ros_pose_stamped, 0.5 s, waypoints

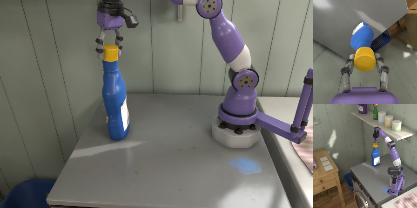R 279 -267 279, 11 -11 -99, 99 13 10, 48. Camera 631 383 529, -54 -67 -50, -77 64 -3
pose: {position: {x: 0.2790, y: -0.2672, z: 0.2787}, orientation: {x: 0.661, y: 0.746, z: -0.003, w: 0.079}}
gripper: {position: 0.0485}

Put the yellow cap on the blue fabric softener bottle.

pose: {position: {x: 0.2792, y: -0.2681, z: 0.2696}, orientation: {x: 0.663, y: 0.749, z: -0.002, w: 0.012}}
gripper: {position: 0.0391}
